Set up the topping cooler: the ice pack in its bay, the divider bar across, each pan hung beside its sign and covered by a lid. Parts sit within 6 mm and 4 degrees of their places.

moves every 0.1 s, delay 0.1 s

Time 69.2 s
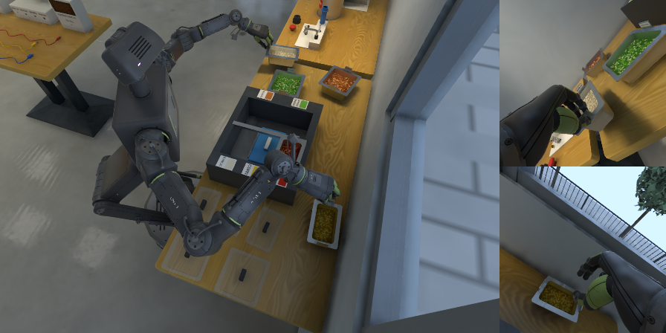C558 R558702356527596507593476473030t515524624i524569625m506570625r490540566l478539560e469695314 L525735594543590511414536537000t517460625i523445622m503446620r490460566l478461560e420708563

L496448487500503499500
L491453476500507499500
R499499499 L487466464500512498500e484488504
L483478455499515498500
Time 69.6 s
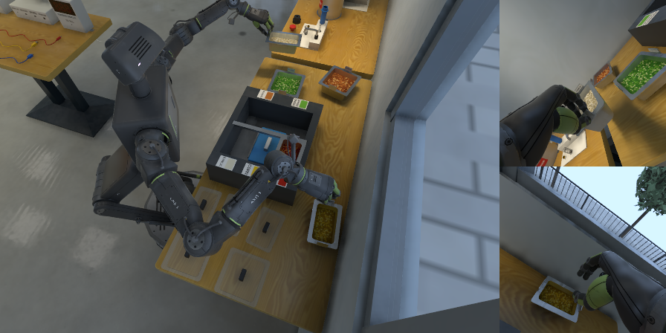C558 R558702356527596507593476473030t515524624i524569625m506570625r490540566l478539560e469695314 L523714589545589508417538541000t517460625i523445622m503446620r490460566l478461560e419701565

L482487451499516499500
L482489450500516499500
L483490450500516499500
L482491449499517500500
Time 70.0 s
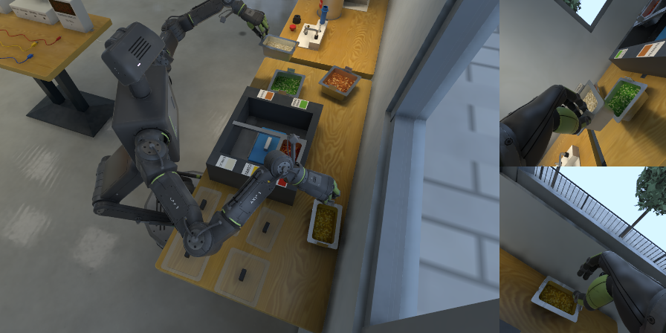C558 R558702356527596507593476473030t515524624i524569625m506570625r490540566l478539560e469695315 L516707568546589498429538559000t517460625i523445622m503446620r490460566l478461560e411697567

L482490449499517500500
L482490450499516499500
L482490450499516499500
L483489449499517499500
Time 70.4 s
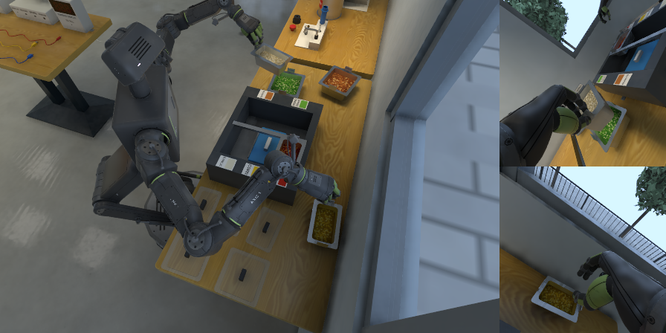C558 R559702356527596507593476473030t515524624i524569625m506570625r490540566l478539560e469695315 L508704546544589488445538574000t517460625i523445622m503446620r490460566l478461560e406694567

L483489449498517499500e506503500
L483490450498516500500e507503500
L482490450499516500500e513508499
L482490449499516499500e518512498
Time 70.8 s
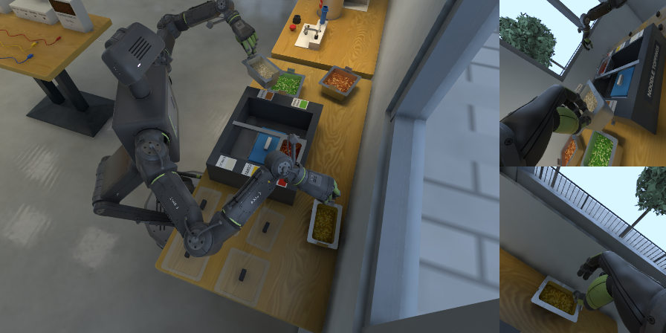C558 R558702355527596507593476473030t515524624i524569625m506570625r490540566l478539560e469695315 L501700525539589477464538585000t517460625i523445622m503446620r490460566l478461560e408695567

L483490449499517499500e523513497
L483490450499517500500e529514495
L483490450499516500500
L483490450498516500500
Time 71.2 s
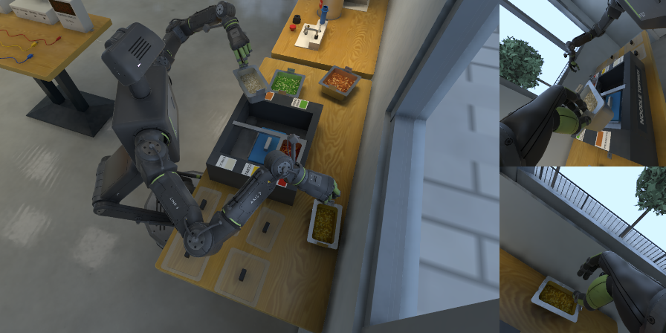C558 R558702355527596507593476473030t515524624i524569625m506570625r490540566l478539560e469695315 L493697503532589468486538592000t517460625i523445622m503446620r490460566l478461560e418700565

L483490450498516500500
L483493452499515500500
L487505466499511499500
L492516480499507499500
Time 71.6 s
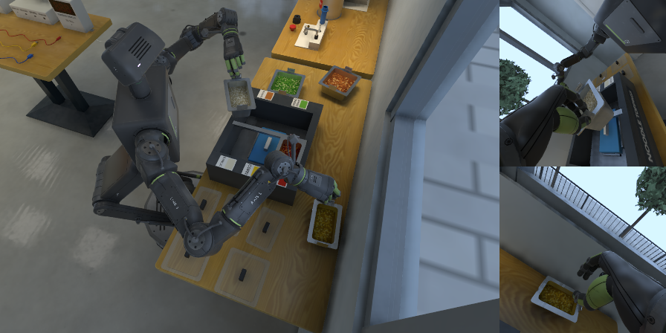C558 R559702355527596507593476473030t515524624i524569625m506570625r490540566l478539560e469695315 L486694481524589462507538592000t517459625i523445622m503446620r490460566l478461560e434705560

L496513493
L498504499
hold
L500498501498500500500
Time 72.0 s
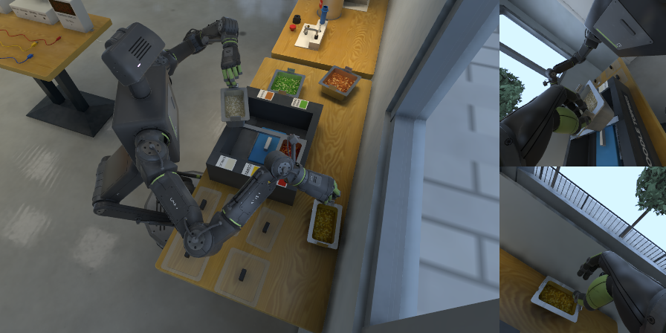C558 R558702355527596507593476473030t515524624i524569625m506570625r490540566l478539560e469695315 L484699476522589460513537592000t517459625i523445622m503446620r490460566l478461560e436708559

hold
L499498500
B500500499
B501500490
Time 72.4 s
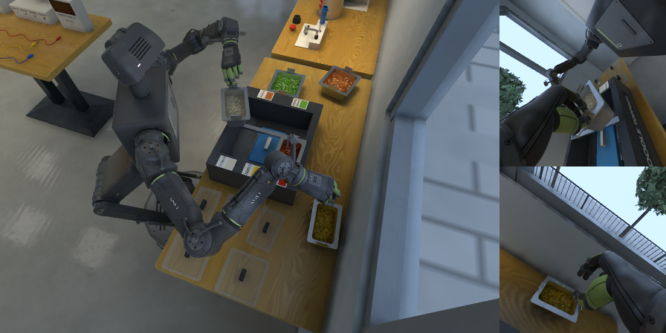C558 R559702355527596507593476473030t515524624i524569625m506570625r490540566l478539560e469695315 L484699476522589460513538591000t517460625i523445622m503446620r490460566l478461560e436708559

B502499473
B503499455
B503499443
B503498440
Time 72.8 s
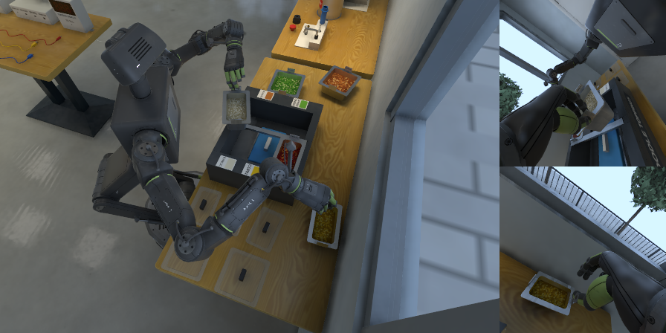C558 R553702344528596505591476466030t515524624i524569625m506570625r490540566l478539560e461695310 L488699470519589458520539590000t517460625i523445622m503446620r490460566l478461560e446708556

B503498442
B503499452
B502499467
B501500486
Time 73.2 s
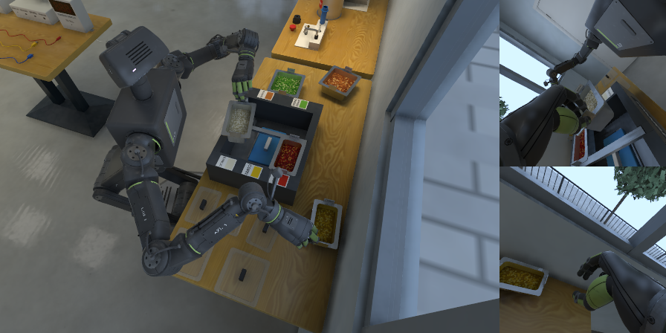C558 R538702320528596500584476451030t515524624i524569625m506570625r490540566l478539560e441695302 L494699455511589456535538586000t517459625i523445622m503446620r490460566l478461560e468708547

hold
hold
hold
hold
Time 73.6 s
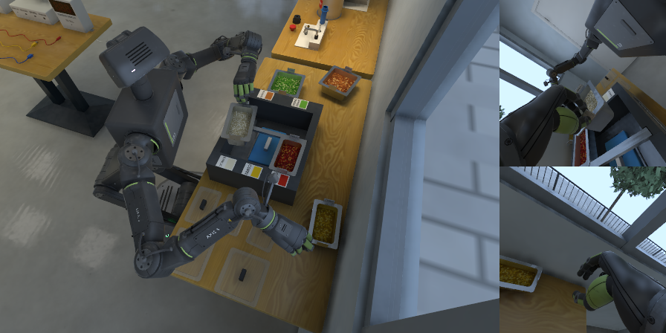C558 R535702317528596500583476449030t515524624i524569625m506570625r490540566l478539560e438695301 L495699453510589455537538585000t517460625i523445622m503446620r490460566l478461560e471708546

hold
L498505501498504499500
L498511503498509499500
L498514504498511499500
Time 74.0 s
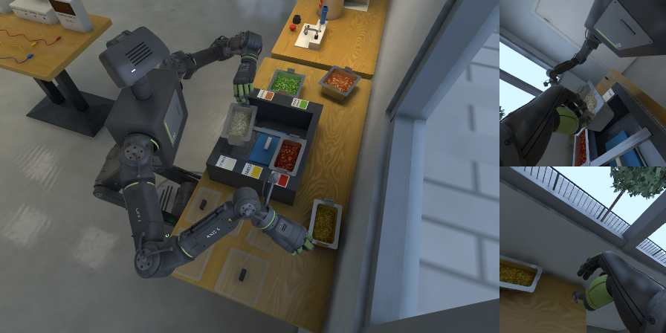C558 R535702317528596500583476449030t515524624i524569625m506570625r490540566l478539560e438695301 L495700453510589455539539584000t517459625i523445622m503446620r490460566l478461560e470709546

L498514503498510498500
L498509502498507499500
L498503501
hold
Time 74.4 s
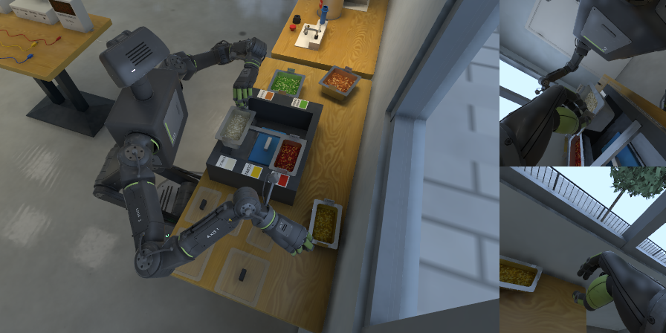C558 R535702317528596500583476449030t515524624i524569625m506570625r490540566l478539560e438695301 L494706454505588452551539577000t517460625i523445622m503446620r490460566l478461560e470713544

hold
hold
hold
hold
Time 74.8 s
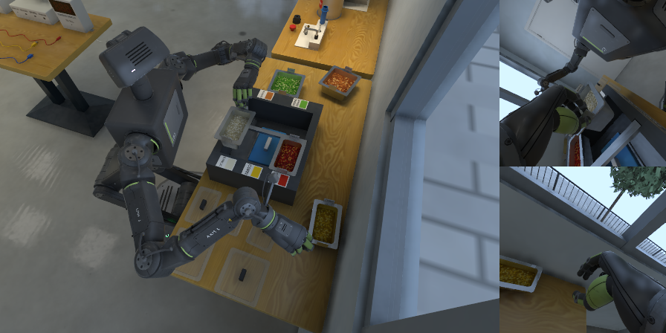C558 R535702317528596500583476449030t515524624i524569625m506570625r490540566l478539560e438695301 L494706454505588452551539576000t517459625i523445622m503446620r490460566l478461560e470713544

L499498502
hold
hold
hold
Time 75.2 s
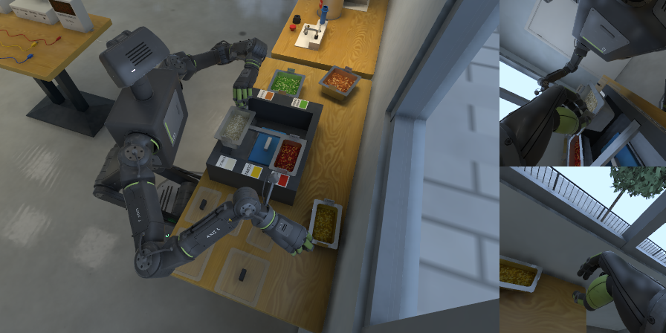C558 R535702317528596500583476449030t515524624i524569625m506570625r490540566l478539560e438695301 L494706454505588452551539577000t517460625i523445622m503446620r490460566l478461560e470713544

L499508500500500500500
L499519499
L499524500500500500500
L499524501
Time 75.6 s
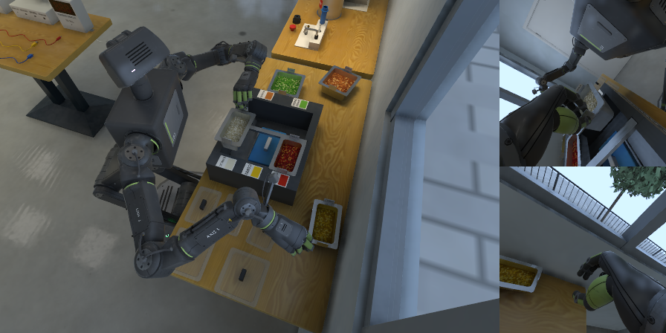C558 R535702317528596500583476449030t515524624i524569625m506570625r490540566l478539560e438695301 L494710454505588453551539577000t517460625i523445622m503446620r490460566l478461560e469715544

L499523501
L499519501
L499511501
L499504500
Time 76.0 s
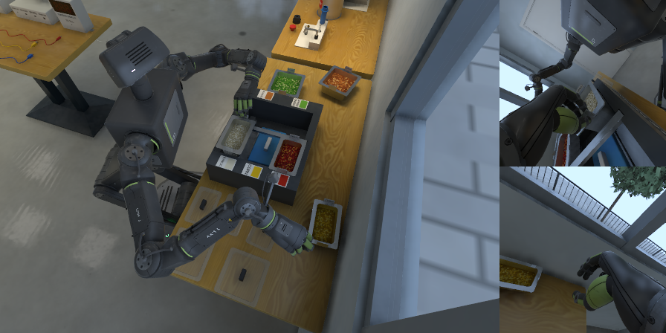C558 R535702317528596500583476449030t515524624i524569625m506570625r490540566l478539560e438695301 L494721454505588453551538577000t517459625i523445622m503446620r490460566l478461560e465718546

hold
hold
hold
L499504501e497499502
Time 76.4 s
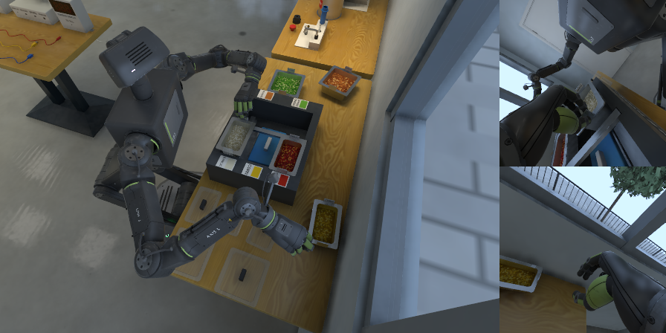C558 R535702317528596500583476449030t515524624i524569625m506570625r490540566l478539560e438695301 L494722454505588453551538577000t517459625i523445622m503446620r490460566l478461560e464719546

L500511501499499501500e494502503
L500513501e494504502
L499512501e495504501
L499511502e495503501
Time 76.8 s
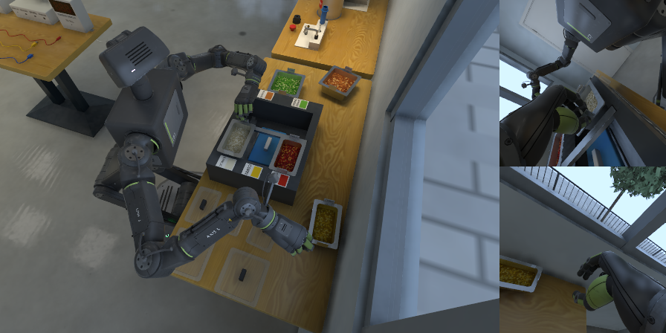C558 R535702317528596500583476449030t515524624i524569625m506570625r490540566l478539560e438695301 L494726454505588453550539577000t517460625i523445622m503446620r490460566l478461560e463719546

L499510502e496503500
L500506502e497502501
hold
L499499501
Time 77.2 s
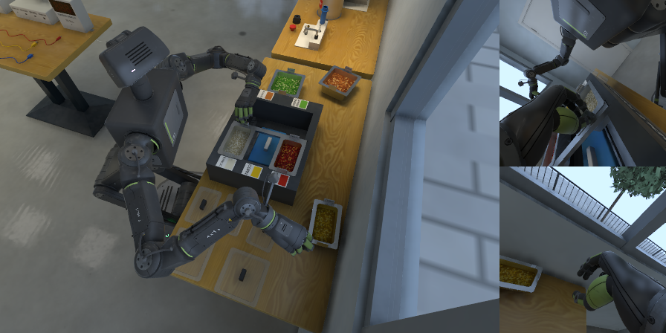C558 R535702317528596500583476449030t515524624i524569625m506570625r490540566l478539560e438695301 L494731454505588453550539577000t517459625i523445622m503446620r490460566l478461560e461721547

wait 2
L499500500t501486495i499508497m501507496
Lt500499500i500501500m500501500
L499499500t500502500i500498500m500498500
L499497500t500504500i500496500m499496500
L499492500t499516499i501488501m500488501
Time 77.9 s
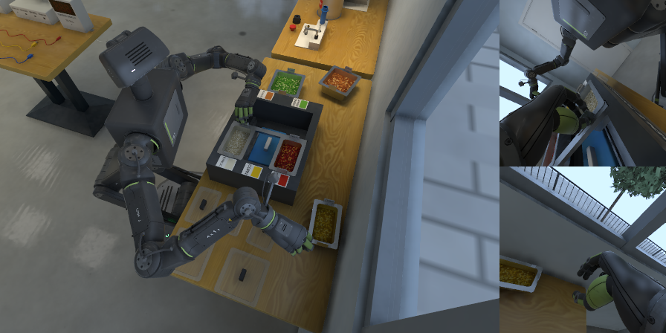C558 R535702317528596500583476449030t515524624i524569625m506570625r490540566l478539560e438695301 L494731454505588453550539577003t517461625i523443623m503444621r490460566l478461560e461721547

L499485500t498518498i501483502m501483503
L499478501t498513499i500489502m503489503
L499475501t499504500i500498502m503498503
L499483500t499499501m502502502
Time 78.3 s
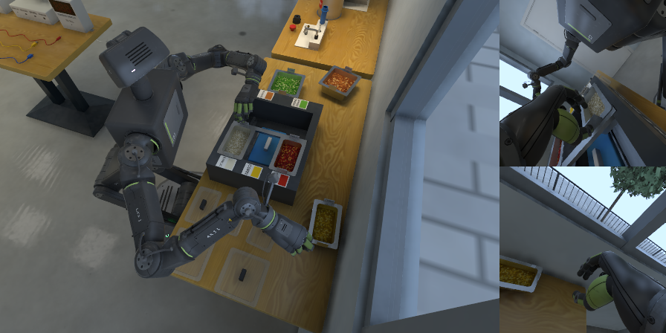C558 R535702317528596500583476449030t515524624i524569625m506570625r490540566l478539560e438695301 L494724454505588452550539577034t516478624i524428624m504429624r490460566l478461560e463719547

Lm501502501
hold
L499499501
R499499501500501500500
R503503502502504500500 L504497505500495501500
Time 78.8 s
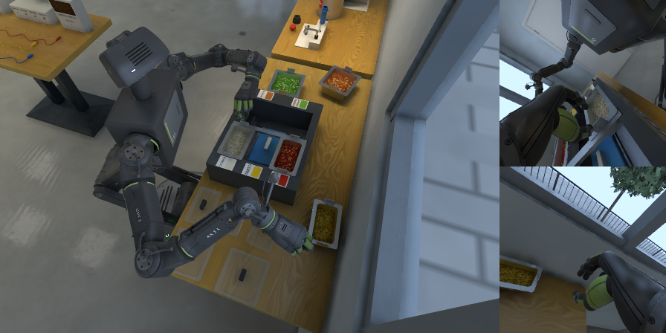C558 R535702317528596500583476449030t515524624i524569625m506570625r490540566l478539560e438695301 L494721454504588452550539577030t515476625i524431626m506431625r490460566l478461560e464718546

R507507504504509499500 L509496511499490502500
R510511506506513499500 L514495515499485503500
R512513507507515499500 L516494517499482504500
R514515507507516500500 L517494518499481504500
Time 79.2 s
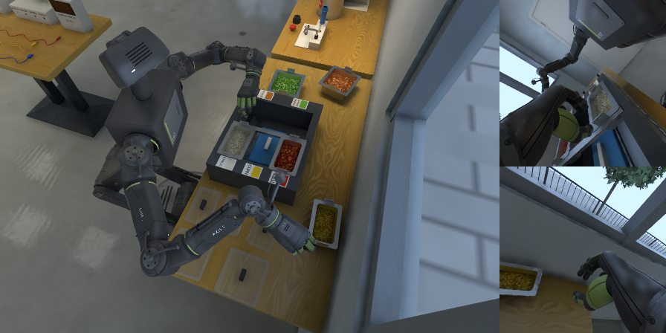C558 R538705318529596502576478439030t515524624i524569625m506570625r490540566l478539560e442697303 L498720458508588452538541583030t515476625i524431626m506431625r490460566l478461560e460716550

R514515507507517500500 L517494518498481504500
R513515507508517499500 L517493518498481504500e481479514
R513515507508517499500 L517493518498481504500
R513515506507517499500 L517493517499481504500
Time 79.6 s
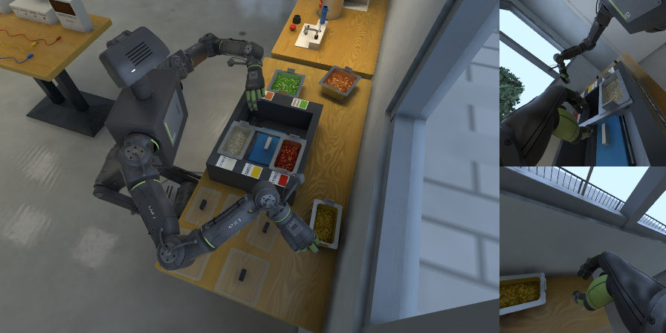C558 R545712321530595506558487420030t515524624i524569625m506570625r490540566l478539560e451700308 L506717466516587454511545589030t515476625i524431626m506431625r490460566l478461560e452709556

R513515506507516499500 L517493517499481504500
R513515506507516499500 L517493517499481504500
R513515507508517500500 L516493517498481504500
R513514507508517500500 L516493517498481504500
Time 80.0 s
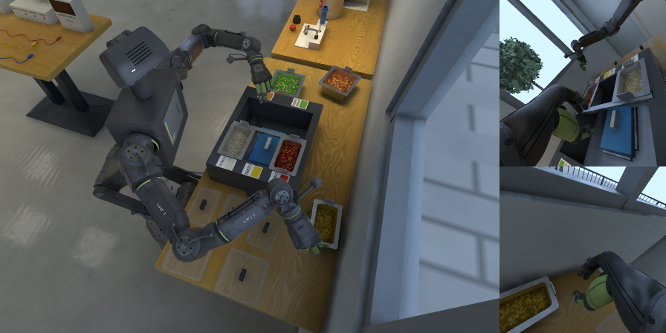C558 R551719324533594510537497407030t515524624i524569625m506570625r490540566l478539560e460703315 L515715473522588458482546587030t515476625i524431626m506431625r490460566l478461560e445700560

R513514506507516499500e519501518 L517493517499481504500
R513515506507516499500 L517493516499481504500
R513515506508516499500 L517493516499481504500
R513515506508517499500 L517493517499481504500
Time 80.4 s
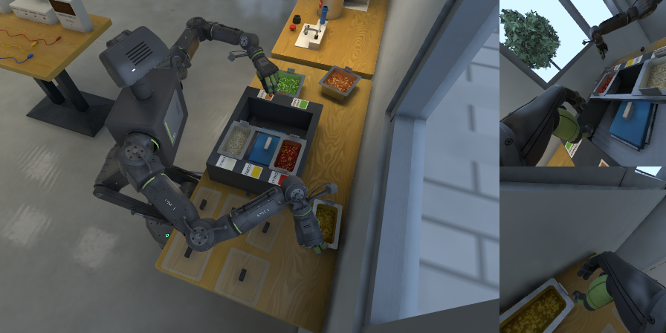C558 R558726327536593512513508401030t515524624i524569625m506570625r490540566l478539560e468705323 L523712481528589463456546577030t515476625i524431626m506431625r490460566l478461560e441692562

R513515505507516499500 L518493517498481504500
R510519505505512500500 L517493516498481504500
R506522503504509500500 L517493516499481504500
R502516501 L517493516499481504500
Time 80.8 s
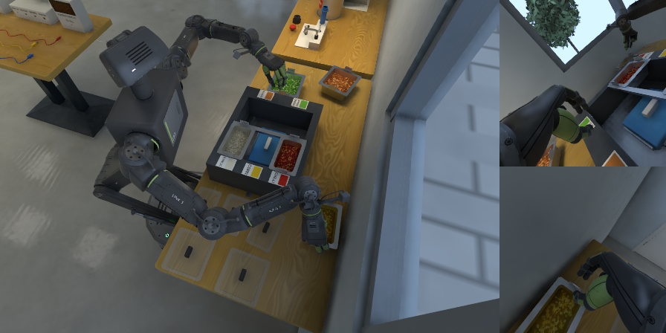C558 R564733329539591514491519402030t515524624i524569625m506570625r490540566l478539560e475706332 L531710488532590469433544560030t515476625i524431626m506431625r490460566l478461560e441691562

R500507500 L517493516499481504500
L517493516499481505500
L517493516498480505500
L518493515498480504500
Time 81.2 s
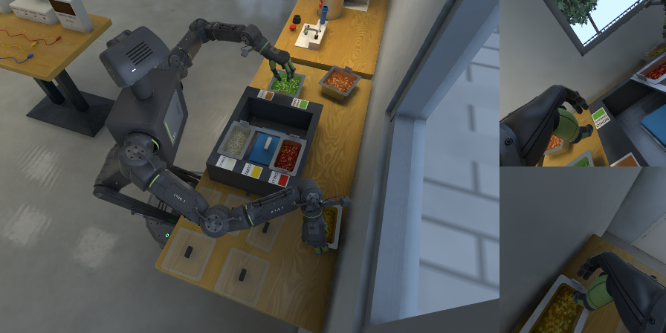C558 R565738330540591514487521403030t515524624i524569625m506570625r490540566l478539560e475708334 L539708496533591477417540538030t515476625i524431626m506431625r490460566l478461560e445696561

L518493515499481504500
L518493516499481504500
L517493516499481504500
L517493515499481504500
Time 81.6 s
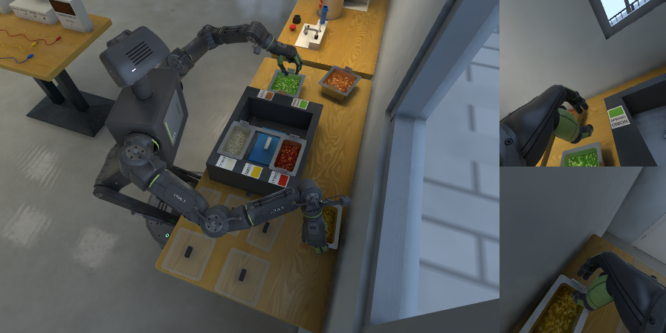C558 R565738330540591514487521403030t515524624i524569625m506570625r490540566l478539560e475708334 L547705503533593484407535511030t515476625i524431626m506431625r490460566l478461560e454702557

L517493515499481505500
L517493515499482505500
L516493514500483504500
L512495511500487503500
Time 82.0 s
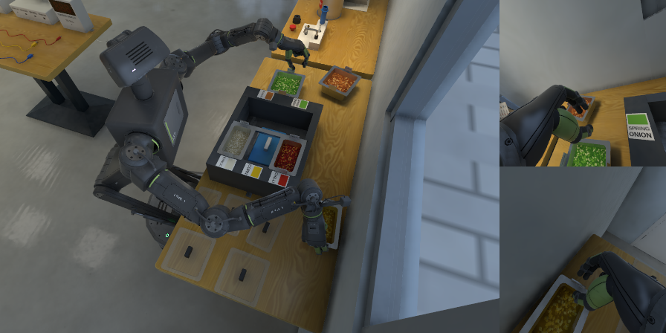C558 R565738330540591514487521403030t515524624i524569625m506570625r490540566l478539560e475708334 L555703510529595490405528484030t515476625i524431626m506431625r490460566l478461560e465704550

L508496508500491502500
L504497504500495500500
hold
hold
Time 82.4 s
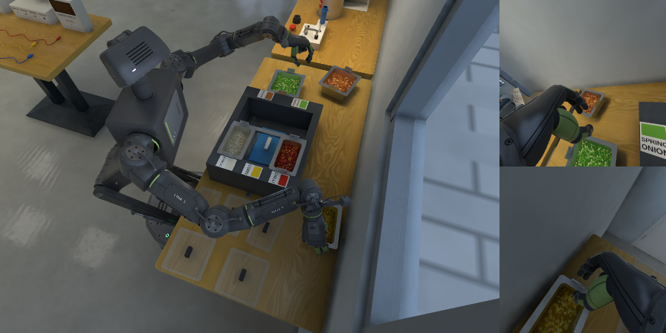C558 R565738330540591514487521403030t515524624i524569625m506570625r490540566l478539560e475708334 L560701514528596494408525470030t515476625i524431626m506431625r490460566l478461560e471704547

hold
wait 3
L498498498
hold
hold
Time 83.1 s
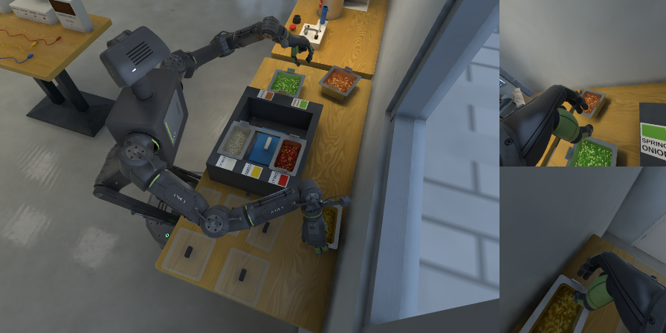C558 R565738330540591514487521403030t515524624i524569625m506570625r490540566l478539560e475708334 L559701514528596494408525470030t515476625i524431626m506431625r490460566l478461560e471704547

L499499500
hold
R499503499
R499511499500501499500
R499516498500501498500
R500516498
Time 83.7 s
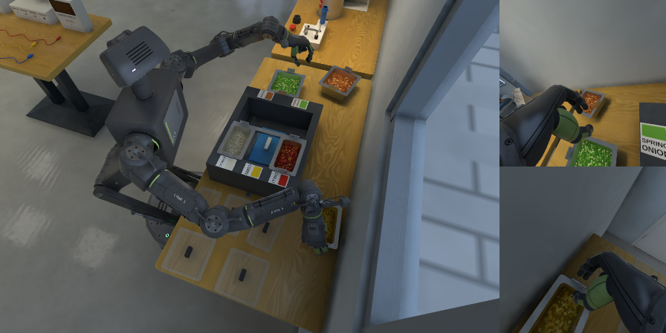C558 R565740329540590514486521403030t515524624i524569625m506570625r490540566l478539560e475709334 L559701514528596494408525470030t515476625i524431626m506431625r490460566l478461560e471704547

R499512498
R499506500
R499502500
hold
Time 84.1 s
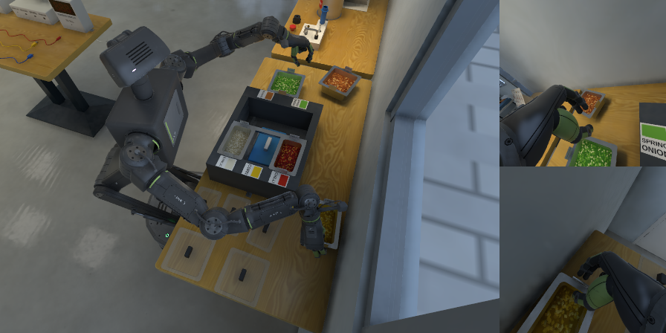C558 R565746329542590514486521403030t515524624i524569625m506570625r490540566l478539560e474712334 L559701514528596494408525470030t515476625i524431626m506431625r490460566l478461560e471704547

hold
hold
Rt501513500i498493500m497492501
Rt503523497i498484495m498485494
Rt503524496i498484495m499485493
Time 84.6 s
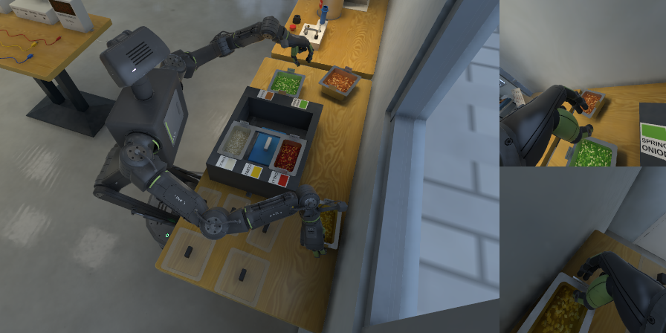C558 R565746329542590514486521403021t515530624i523566625m505566626r490540566l478539560e474712334 L559701514528596494408525470030t515476625i524431626m506431625r490460566l478461560e471704547

Rt503518495i498485494m501485492
Rt502514495i498485493m501487492
Rt503522490m501487491
Rt504531484i499486493m500488491
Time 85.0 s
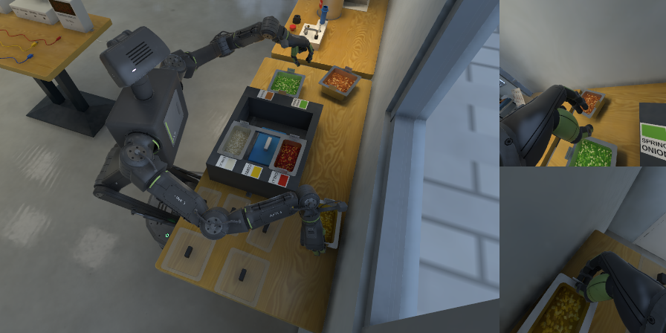C558 R565746329541590514486521403000t517542623i521555622m505554620r490540566l478539560e474712334 L559701514528596494408525470030t515476625i524431626m506431625r490460566l478461560e471704547

Rt504533483i500489494
R499498499500501499500t504532483m499489493
R499499499
hold
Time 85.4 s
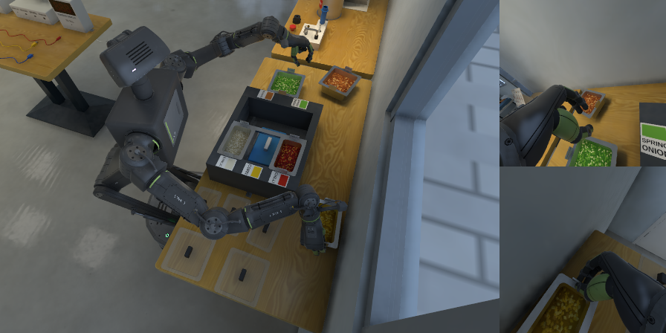C558 R565746329542590513486521403000t517542624i521554621m504554618r490540566l478539560e474712334 L559701514528596494408525470030t515476625i524431626m506431625r490460566l478461560e471704547

hold
R499492499505498499500
R499484498509497498500
R498475496513496498500e496488488
R498468496514495498500
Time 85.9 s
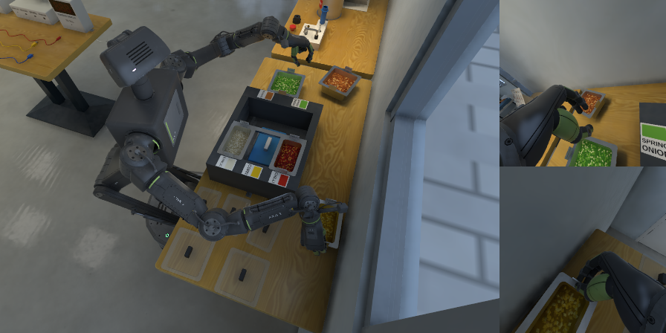C558 R565743329543588520488527405000t517542624i521554621m504554618r490540566l478539560e473712332 L560701514528596494408525470030t515476625i524431626m506431625r490460566l478461560e471704547

R499456497510497498500
R498448499
R496446503501499499500 L499499500
R491448504501497499500
